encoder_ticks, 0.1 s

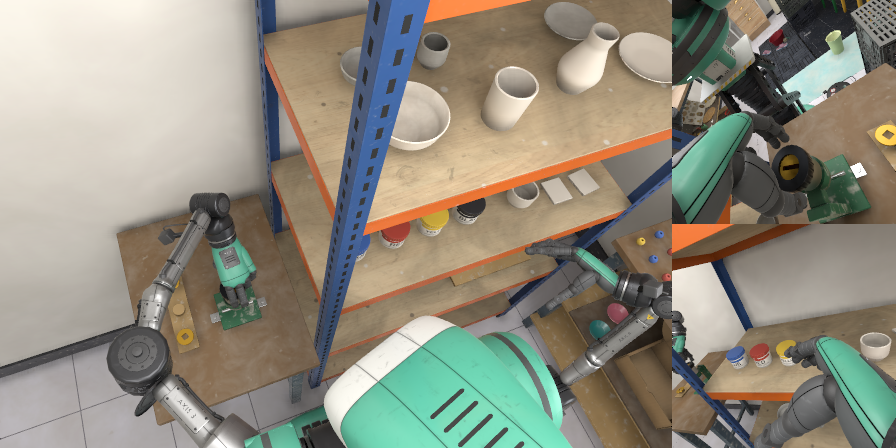R joints -3 29 85 125 -67 115 -149, 209 -407 1136, 18 81 -56, 98 -14 12, 96, tips 15 -12 123, 21 106 124, 4 106 125, -13 107 122, -28 104 102. L joints 100 35 -99 74 122 -110 -132, 463 187 971, 0 0 -100, 100 10 0, 66, tips 15 -6 124, 24 -87 126, 7 -87 126, -10 -40 63, -22 -39 57. Torso joints 265. Camera 29 196 2058, 41 -24 -88, -36 -93 8
2014,2381,3019,3472,1284,3357,353,96,15,-12,123,21,106,124,4,106,125,-13,107,122,-28,104,102,3183,2444,919,2891,3435,793,544,66,15,-6,124,24,-87,126,7,-87,126,-10,-40,63,-22,-39,57,265

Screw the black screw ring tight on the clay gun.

2014,2382,3020,3473,1286,3357,356,96,15,-12,123,21,106,124,4,106,125,-13,107,122,-28,104,102,3188,2484,914,2912,3480,856,656,67,15,-5,124,24,-88,126,6,-87,126,-10,-40,65,-21,-39,58,264
